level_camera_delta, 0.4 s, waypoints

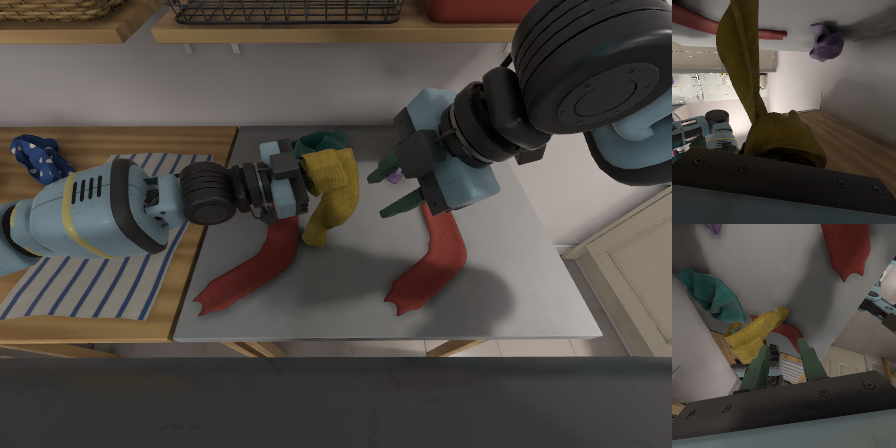R 63 257 223, -45 87 21, 31 37 -88, 38. L 10 301 318, 94 7 34, -32 -24 92, 3. Base. Head 0 56. Camera 466, 0 83 56, 100 0 0

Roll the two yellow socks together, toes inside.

R501503500494506502503 L498490499500500500497 B500500500 E500499
